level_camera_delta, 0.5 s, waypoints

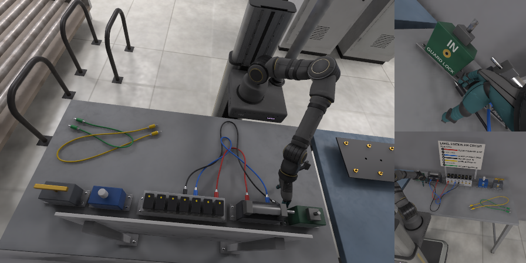R 423 803 198, 4 100 0, -11 0 -99, 70, tips 12 -2 105, 20 80 105, 5 81 106. Base. Camera 825, 9 85 52, 99 -11 0

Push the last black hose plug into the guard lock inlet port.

R502501506499502499459t500520500i500479500m500477500 B500500500
